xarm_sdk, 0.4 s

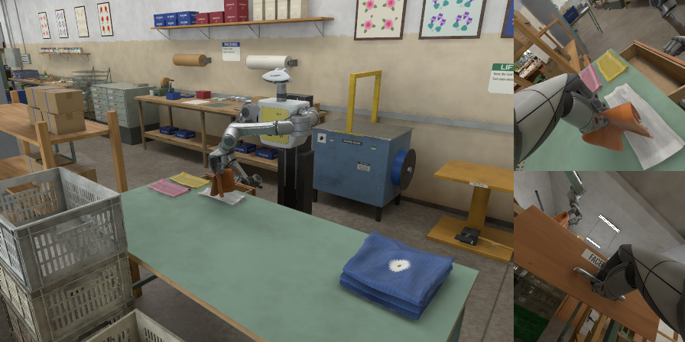R 307 -194 693, 91 -1 -42, 42 0 91, 0, tips 18 44 134, 26 54 135, 7 50 134, -11 54 132. L 662 52 970, -1 0 -100, -2 100 0, 4, tips 16 -34 135, 27 -53 135, 5 -56 137, -11 -52 131. Base. Camera 1885 1365 1600, -71 -62 -33, -65 76 -1
right.set_servo_cartesian([307.1, -193.7, 692.6, 115.1, 0.0, 89.6])
right.set_gripper_position(0)
right.move_thumb(17.5, 44.4, 133.9)
right.move_index(25.5, 54.0, 135.4)
right.move_middle(7.4, 50.1, 134.3)
right.move_ring(-10.8, 54.1, 131.6)
left.set_servo_cartesian([662.5, 51.7, 969.5, -179.9, -0.3, -178.9])
left.set_gripper_position(30)
left.move_thumb(15.8, -34.5, 135.2)
left.move_index(27.3, -52.9, 135.3)
left.move_middle(5.1, -55.9, 136.7)
left.move_ring(-11.2, -52.0, 131.4)
base.move(0.0, 0.0, 0.0)

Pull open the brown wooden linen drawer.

right.set_servo_cartesian([286.3, -193.0, 694.9, 115.1, -0.1, 89.6])
right.move_thumb(22.5, 72.4, 120.9)
right.move_index(19.5, 32.7, 124.9)
right.move_middle(5.9, 43.3, 130.3)
right.move_ring(-10.7, 48.1, 128.6)
left.set_servo_cartesian([662.0, 51.8, 969.8, -179.9, -0.3, -179.0])
left.set_gripper_position(0)
left.move_thumb(20.7, -70.8, 120.0)
left.move_index(19.3, -34.6, 126.8)
left.move_middle(5.4, -43.5, 130.1)
left.move_ring(-11.2, -51.7, 131.7)
base.move(0.2, 0.0, 0.0)
